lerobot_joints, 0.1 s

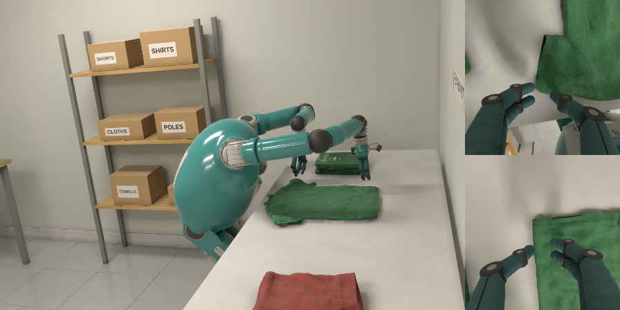R joints 121 44 -80 76 -88 87 -21, 614 -72 71, 10 -3 -99, -20 -98 1, 24, tips 0 -21 146, 12 20 147, -12 20 147. L joints 113 54 -68 133 -79 92 -14, 325 73 62, -7 1 -100, -49 -87 2, 23, tips 0 20 145, 12 -20 147, -12 -19 147. Torso joints 359. Base. Camera 287 -2176 809, -11 96 -27, 99 8 -11
{"right_j1.pos": 121.0, "right_j2.pos": 44.3, "right_j3.pos": -79.7, "right_j4.pos": 75.7, "right_j5.pos": -87.6, "right_j6.pos": 87.5, "right_j7.pos": -20.6, "right_grip.pos": 19, "right_thumb_x.pos": 0.0, "right_thumb_y.pos": -20.9, "right_thumb_z.pos": 145.8, "right_index_x.pos": 11.5, "right_index_y.pos": 20.2, "right_index_z.pos": 147.1, "right_middle_x.pos": -11.5, "right_middle_y.pos": 20.1, "right_middle_z.pos": 146.8, "left_j1.pos": 113.0, "left_j2.pos": 54.1, "left_j3.pos": -67.6, "left_j4.pos": 133.4, "left_j5.pos": -79.0, "left_j6.pos": 91.9, "left_j7.pos": -14.3, "left_grip.pos": 18, "left_thumb_x.pos": 0.0, "left_thumb_y.pos": 20.4, "left_thumb_z.pos": 145.3, "left_index_x.pos": 11.5, "left_index_y.pos": -20.1, "left_index_z.pos": 146.8, "left_middle_x.pos": -11.5, "left_middle_y.pos": -19.4, "left_middle_z.pos": 146.9, "t1.pos": 358.8, "forward.pos": 0.0, "left.pos": 0.0, "turn_left.pos": 0.0}

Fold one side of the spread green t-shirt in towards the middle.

{"right_j1.pos": 119.9, "right_j2.pos": 42.0, "right_j3.pos": -80.5, "right_j4.pos": 71.1, "right_j5.pos": -89.4, "right_j6.pos": 85.5, "right_j7.pos": -22.1, "right_grip.pos": 19, "right_thumb_x.pos": 0.0, "right_thumb_y.pos": -20.9, "right_thumb_z.pos": 145.9, "right_index_x.pos": 11.5, "right_index_y.pos": 20.0, "right_index_z.pos": 147.1, "right_middle_x.pos": -11.5, "right_middle_y.pos": 19.8, "right_middle_z.pos": 146.7, "left_j1.pos": 112.0, "left_j2.pos": 53.8, "left_j3.pos": -68.4, "left_j4.pos": 133.1, "left_j5.pos": -80.7, "left_j6.pos": 91.5, "left_j7.pos": -14.7, "left_grip.pos": 18, "left_thumb_x.pos": 0.0, "left_thumb_y.pos": 20.4, "left_thumb_z.pos": 145.4, "left_index_x.pos": 11.5, "left_index_y.pos": -20.0, "left_index_z.pos": 146.9, "left_middle_x.pos": -11.5, "left_middle_y.pos": -19.3, "left_middle_z.pos": 147.0, "t1.pos": 358.8, "forward.pos": -0.2, "left.pos": -0.1, "turn_left.pos": 0.0}
